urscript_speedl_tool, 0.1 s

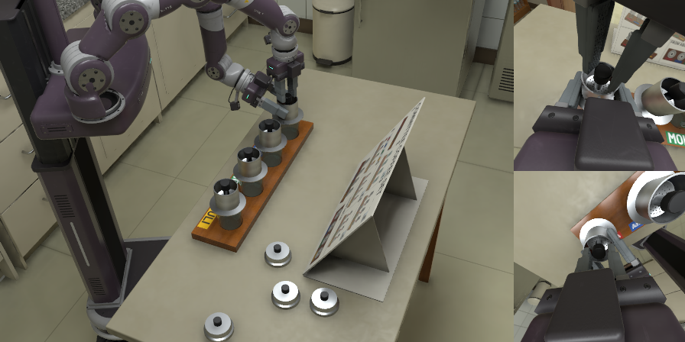R 15 976 1382, 0 100 -1, -78 -1 -62, 31. L 15 1018 1382, 84 44 -33, -37 0 -93, 59. Base. Camera 1137, -5 67 74, 100 7 0

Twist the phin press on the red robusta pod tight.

speedl(in_tool([0.002, 0.003, 0.000, 0.00, 0.04, -2.08]), a=5) # right
rq_move(172) # right
speedl(in_tool([0.000, 0.000, 0.000, 0.00, 0.00, 0.00]), a=5) # left
rq_move(117) # left
set_base([0.000, 0.000, 0.00])
